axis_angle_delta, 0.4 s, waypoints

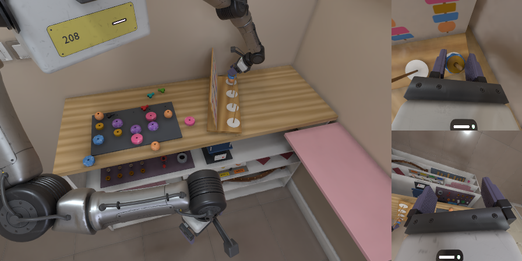R 506 -42 1082, 0 0 -100, 0 -100 0, 94. L -4 702 943, -62 -26 -74, -39 92 0, 40. Base. Camera 630 -195 1679, -46 45 -76, 69 73 1

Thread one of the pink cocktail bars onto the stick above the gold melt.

right position: 0.0 -0.1 0.0
left position: 0.0 0.0 0.0; rotation: -0.27 -0.95 -0.16 0.1; gripper: 5.0
base: 0.0 0.0 0.0
